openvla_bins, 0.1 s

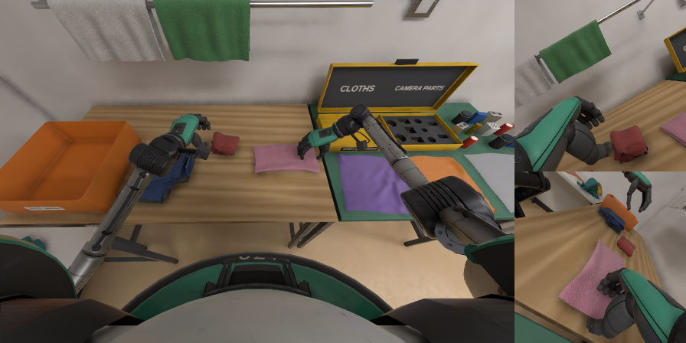R 217 -60 695, -7 55 84, -100 -4 -5, 52, tips 15 13 125, 21 80 125, 4 80 126, -12 80 121, -27 83 109. L -165 -117 553, 20 5 98, -1 100 -5, 37, tips 15 -21 124, 21 -73 125, 4 -73 125, -13 -73 122, -27 -75 110. Base. Head 0 54. Camera 570, 0 -54 -84

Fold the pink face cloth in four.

128 128 129 128 128 128 140 128 128 128 128 128 128 128 128 128 128 128 128 128 128 128 128 128 128 128 128 128 98 128 128 128 128 128 128 128 128 128 128 128 128 128 128 128 128 128 128 128 128
